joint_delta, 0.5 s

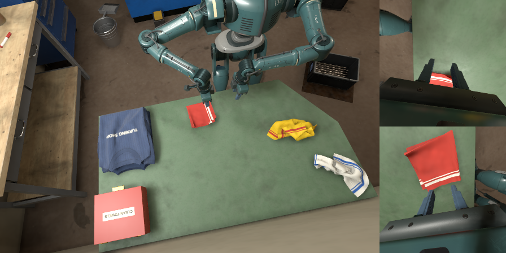R joints 79 77 -92 124 84 -77 -42, 352 -304 925, 1 8 -100, -100 1 -1, 39. L joints 87 -6 -100 89 87 -76 6, 345 -138 925, 0 -8 -100, 100 -1 0, 40. Torso joints 424. Base. Camera 870 -414 1843, -39 0 -92, 18 98 -8

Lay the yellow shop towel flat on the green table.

R500501500500500500499500 L500499500499500500500500 B500511500
